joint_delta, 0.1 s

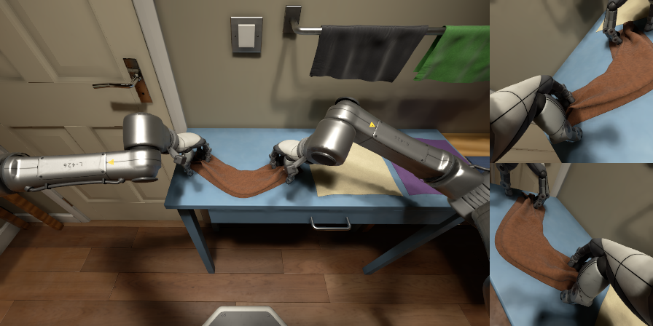R joints 46 51 -41 121 -132 79 -139, 534 -114 839, 0 0 -100, 91 41 0, 52, tips 13 18 134, 25 84 135, 6 88 135, -11 85 131. L joints 54 63 -68 132 40 -62 58, 563 148 839, 0 -1 -100, -86 50 -1, 55, tips 13 -17 134, 25 -88 136, 6 -88 135, -11 -86 132. Torso joints 633. Base. Head 0 48. Camera 133 0 1330, 67 0 -75, 0 -100 0

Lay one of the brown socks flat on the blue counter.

R500500500499500500500506t500497500i501504500m501502500r500503500 L500499499499501500499508t499504500i500496500m500496500r500497500 B500500500
